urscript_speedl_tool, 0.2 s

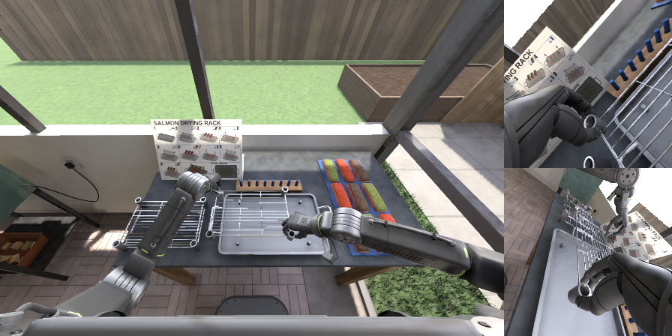R 135 576 208, -5 100 3, -87 -6 50, 17, tips 13 24 104, 20 54 105, 6 53 105, -9 35 47, -18 35 43. L -144 576 387, 1 100 5, -17 5 -98, 18, tips 13 -24 104, 20 -55 105, 6 -55 105, -8 -35 48, -18 -35 43. Base. Head 0 49. Camera 700, 0 75 66, 100 0 0

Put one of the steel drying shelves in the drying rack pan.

speedl(in_tool([-0.098, -0.157, 0.032, -0.01, 0.01, -0.01]), a=5) # right
rq_move(246) # right
set_thumb([0.000, 0.000, 0.000]) # right
set_index([0.000, 0.000, 0.000]) # right
set_middle([0.000, 0.000, 0.000]) # right
set_ring([0.000, 0.000, 0.000]) # right
set_little([0.000, 0.000, 0.000]) # right
speedl(in_tool([0.176, -0.038, 0.039, 0.00, 0.00, 0.00]), a=5) # left
rq_move(245) # left
set_thumb([0.005, 0.000, 0.002]) # left
set_index([0.000, 0.000, 0.000]) # left
set_middle([0.000, 0.000, 0.000]) # left
set_ring([-0.005, -0.007, -0.006]) # left
set_little([0.000, 0.000, 0.000]) # left
set_base([0.000, 0.000, 0.00])
set_head([0.00, 0.00])
